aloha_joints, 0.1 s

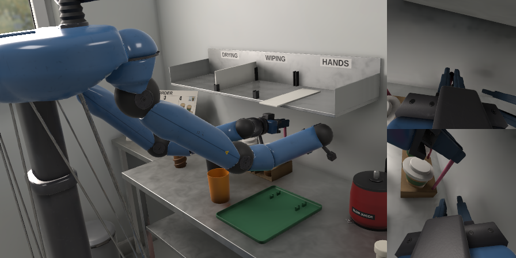R joints 11 42 53 59 -71 -122, 778 -171 163, 53 72 -45, 73 -12 67, 28. L joints -30 36 63 -59 -35 59, 789 -62 219, 99 0 -16, 1 -100 0, 11. Torso joints 629. Base. Camera -349 -1077 724, 54 78 -31, 80 -59 -10
[-0.518, 0.627, 1.106, -1.027, -0.614, 1.030, 0.12, 0.197, 0.741, 0.928, 1.033, -1.235, -2.121, 0.30, 0.629, 0.000, 0.000, 0.000]

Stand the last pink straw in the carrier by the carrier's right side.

[-0.519, 0.629, 1.047, -1.102, -0.588, 1.115, 0.08, 0.197, 0.742, 0.926, 1.033, -1.234, -2.122, 0.30, 0.629, 0.000, 0.000, 0.000]
